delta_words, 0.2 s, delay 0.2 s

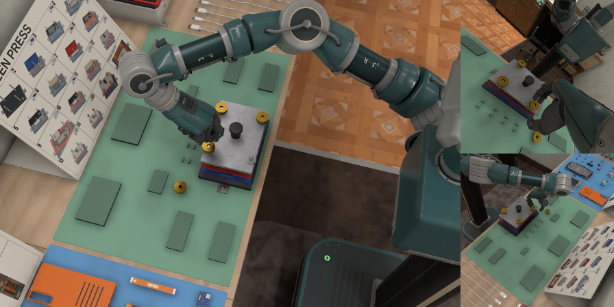R -51 931 580, 0 100 -1, 98 0 -18, 41, tips 15 19 125, 23 74 126, 7 75 125, -10 41 65, -21 40 59. Base. Camera 1051, 2 87 49, 100 -2 0

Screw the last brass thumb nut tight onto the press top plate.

R left 27 down 7 near 50 ccw 44t500499500i500499500m500500500r500499501l500499501 B500500500
